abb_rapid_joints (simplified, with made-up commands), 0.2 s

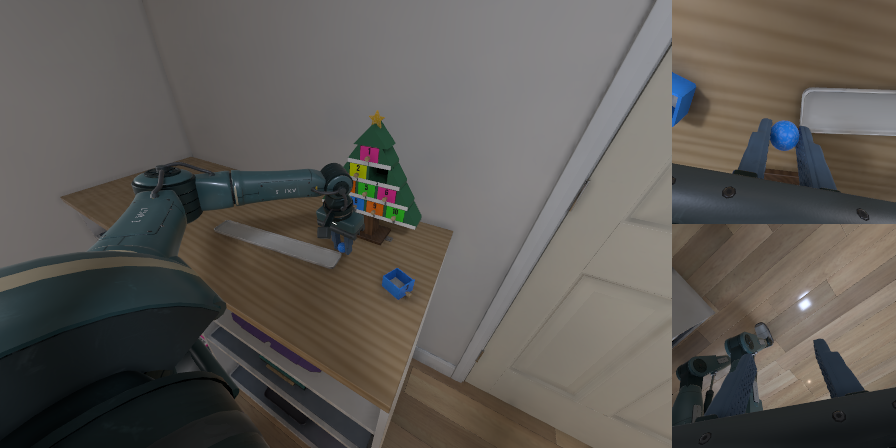R joints 18 125 -41 134 104 -55 36, 248 -420 118, -1 0 -100, -26 -97 1, 60. L joints 82 65 -87 94 -100 77 35, 505 374 81, 17 2 -98, -7 100 1, 26. Torso joints 408. Base. Head 40 34. Camera 97 57 504, 63 53 -56, 64 -77 0
T_ROB_R: MoveAbsJ [18.4,124.7,-41.5,133.8,103.8,-55.3,36.3], v10, fine, tool0;
T_ROB_R: g_MoveTo 59.8;
T_ROB_L: MoveAbsJ [81.6,64.7,-87.4,94.4,-100.2,77.3,34.8], v10, fine, tool0;
T_ROB_L: g_MoveTo 25.7;
Set_torso [407.8];
Set_base [0.0,0.0,0.0];
Set_head [40.0,34.1];

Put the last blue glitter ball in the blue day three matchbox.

T_ROB_R: MoveAbsJ [18.5,124.8,-41.4,133.8,104.1,-55.4,36.2], v10, fine, tool0;
T_ROB_L: MoveAbsJ [84.9,55.5,-90.2,93.1,-98.4,78.6,34.0], v400, fine, tool0;
T_ROB_L: g_MoveTo 22.8;
Set_torso [406.6];
Set_base [-0.1,0.0,0.0];
